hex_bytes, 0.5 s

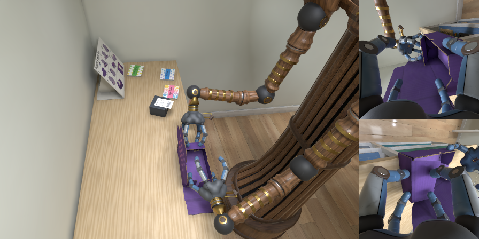R 120 1019 775, 1 74 -67, -59 -54 -60, 75, tips 0 -47 179, 49 0 178, 0 47 179, -48 -2 179. L 175 981 590, -18 11 98, 56 83 1, 155, tips 0 87 179, 87 0 179, 0 -87 179, -87 0 179. Base. Camera 1107, 3 73 68, 100 -5 0

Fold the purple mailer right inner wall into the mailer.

81E82284F9556CC8139E18008008007E480080880080080080780D8018008008007FD7FA80836B800800800800800800800800800800800800800800800
